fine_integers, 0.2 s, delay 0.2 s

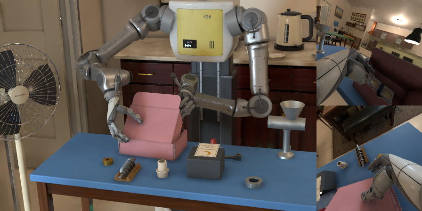R 681 -120 109, -5 80 -59, 76 -36 -55, 75, tips 11 5 134, 25 96 136, 7 96 135, -11 97 131. L 517 -7 130, 80 -38 -46, -53 -81 -25, 0, tips 17 -42 134, 25 -56 136, 7 -59 135, -11 -59 132. Base. Camera 2389 619 854, -89 -33 -33, -33 94 -4
68053,-11977,10894,-20251,-9574,-4167,7497,1119,518,13352,2504,9622,13559,657,9648,13534,-1088,9699,13138,51671,-707,12990,24382,-9409,15927,0,1704,-4155,13433,2503,-5639,13616,660,-5857,13547,-1101,-5895,13155,0,0,0

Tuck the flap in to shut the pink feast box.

68071,-11967,10870,-20254,-9590,-4178,7548,1108,494,13332,2501,9638,13558,654,9663,13536,-1085,9714,13139,50318,-1805,14199,24645,-13880,15062,0,1780,-4972,13201,2387,-5099,13409,661,-5439,13455,-1101,-5603,13153,-5,-6,-3
